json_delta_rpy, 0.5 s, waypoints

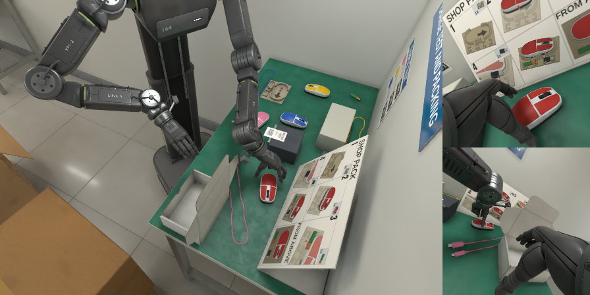R 414 -157 938, 29 25 -92, 95 5 32, 81, tips 13 -10 103, 18 89 104, 3 90 105, -11 90 102, -24 88 86. L 615 46 845, 13 -11 -98, -66 -75 -1, 80, tips 13 7 104, 20 -86 106, 5 -85 106, -8 -33 55, -18 -32 50. Base. Camera 982 -366 1676, -54 32 -78, 52 85 -1

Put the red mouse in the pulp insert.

{"right": {"position": {"x": -0.1, "y": 0.2, "z": 0.0}, "thumb": {"thumb_x": 0.0, "thumb_y": 0.1, "thumb_z": 0.0}, "index": {"index_x": 0.0, "index_y": -0.1, "index_z": 0.0}, "middle": {"middle_x": 0.0, "middle_y": -0.1, "middle_z": 0.0}, "ring": {"ring_x": 0.0, "ring_y": -0.1, "ring_z": 0.0}}, "left": {"position": {"x": 0.0, "y": 0.7, "z": -16.2}, "rotation": {"roll": -0.1, "pitch": 0.0, "yaw": 0.0}, "thumb": {"thumb_x": 0.1, "thumb_y": 0.9, "thumb_z": 0.3}, "index": {"index_x": 0.0, "index_y": 0.0, "index_z": 0.1}, "middle": {"middle_x": 0.0, "middle_y": -0.4, "middle_z": -0.1}, "ring": {"ring_x": -0.1, "ring_y": -0.1, "ring_z": -0.1}, "little": {"little_x": 0.4, "little_y": -0.4, "little_z": -0.4}}, "base": {"forward": 0.0, "left": -0.1, "turn_left": 0.0}}
